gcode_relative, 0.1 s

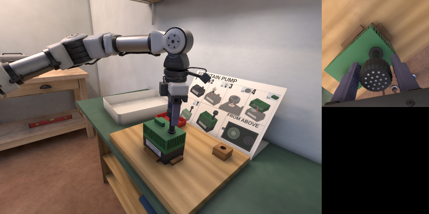R 762 -269 1036, 1 0 -100, -46 -89 -1, 49. Base. Camera 464 -595 1259, 56 73 -39, 81 -59 4

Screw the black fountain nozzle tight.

G91 G1 X0.2 Y-0.1 Z-0.3 A-0.1 B0.0 C12.4 S48.8
